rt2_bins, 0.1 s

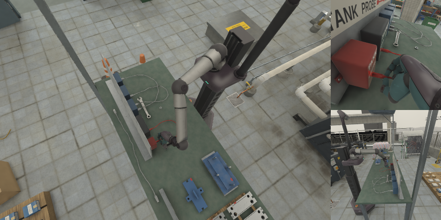R 596 225 40, 43 -7 -90, -11 -99 3, 0, tips 18 37 105, 19 55 108, 7 45 65, -10 42 58, -22 41 52. Base. Camera 763 498 1227, -25 -36 -90, -87 49 5

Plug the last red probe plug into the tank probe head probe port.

0 128 128 128 128 128 128 228 128 127 128 128 130 128 128 129 129 128 128 128 127 128 126 128 128 128
